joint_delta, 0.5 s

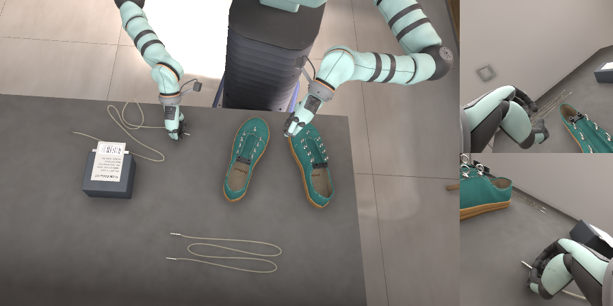R joints 50 52 -47 98 61 -64 77, 577 -168 -3, 0 31 -95, 100 1 0, 0, tips 15 31 90, 16 43 92, 6 36 62. L joints 69 61 -48 118 59 -74 100, 578 118 202, 32 -34 -88, -94 0 -34, 7, tips 14 -26 91, 15 -53 92, 6 -37 62. Torso joints 211. Base. Camera 1020 49 1014, -39 -5 -92, -28 96 6

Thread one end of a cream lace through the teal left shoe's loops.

R499499500500498500501501t500502500i500497499m500500495 L500500500500500500500501t500500500i500500500m500500499 B500500500
